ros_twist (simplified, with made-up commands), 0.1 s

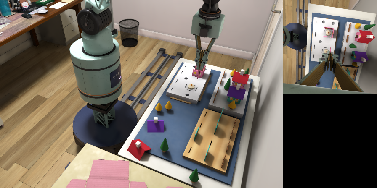R 634 -20 975, 2 -2 -100, 100 0 2, 1. Camera 808 -1013 1629, -33 68 -66, 90 44 0

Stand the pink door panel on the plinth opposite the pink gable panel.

twist: {linear: {x: -0.109, y: 0.223, z: 0.003}, angular: {x: 0.00, y: 0.00, z: 0.00}}
gripper: {position: 0.000}
